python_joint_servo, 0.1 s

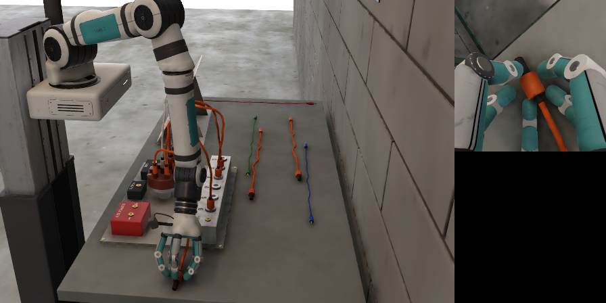R joints 29 64 110 -105 32 -11, 412 -343 15, -5 -56 -83, 7 83 -56, 36, tips 0 -26 146, 25 -8 146, 16 21 146, -16 21 146, -24 -8 147. Torso joints 867. Base. Camera 633 -1346 832, -9 90 -42, 100 10 0
arm.servo_j([0.510, 1.122, 1.913, -1.838, 0.556, -0.187])
arm.gripper.move(0.036)
arm.move_thumb(0.000, -0.026, 0.146)
arm.move_index(0.025, -0.008, 0.146)
arm.move_middle(0.016, 0.021, 0.146)
arm.move_ring(-0.016, 0.021, 0.146)
arm.move_little(-0.024, -0.008, 0.147)
torso.move(0.867)
base.move(0.000, 0.000, 0.000)

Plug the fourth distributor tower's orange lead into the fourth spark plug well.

arm.servo_j([0.506, 1.127, 1.912, -1.840, 0.558, -0.181])
arm.gripper.move(0.029)
arm.move_thumb(0.000, -0.022, 0.146)
arm.move_index(0.021, -0.007, 0.146)
arm.move_middle(0.014, 0.018, 0.147)
arm.move_ring(-0.013, 0.018, 0.146)
arm.move_little(-0.019, -0.006, 0.147)
